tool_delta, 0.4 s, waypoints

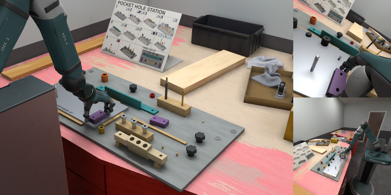R -176 730 1125, -13 98 13, 76 1 65, 74, tips 15 2 124, 24 91 126, 7 92 125. Base. Camera 779, 1 50 87, 100 -1 0

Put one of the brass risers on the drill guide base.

R502500488500500500499t500500500i500501500m500500500 B500500500
